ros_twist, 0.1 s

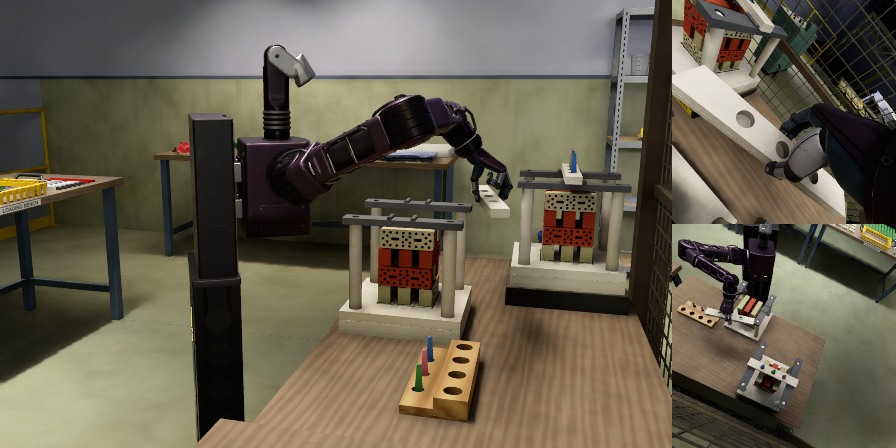R 502 -206 319, 0 0 -100, 96 -29 0, 34, tips 13 15 105, 20 62 105, 6 62 106, -9 36 47, -18 35 42. Base. Camera -205 -1604 586, 24 95 -21, 97 -24 0

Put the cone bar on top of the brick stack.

twist: {linear: {x: -0.042, y: 0.051, z: -0.003}, angular: {x: -0.02, y: -0.01, z: 0.09}}
gripper: {position: 0.020}
thumb: {thumb_x: 0.000, thumb_y: 0.000, thumb_z: 0.000}
index: {index_x: 0.000, index_y: 0.000, index_z: 0.000}
middle: {middle_x: 0.000, middle_y: 0.000, middle_z: 0.000}
ring: {ring_x: 0.000, ring_y: 0.000, ring_z: 0.000}
little: {little_x: 0.000, little_y: 0.000, little_z: 0.000}
cmd_vel: {linear: {x: 0.000, y: 0.000}, angular: {z: 0.00}}
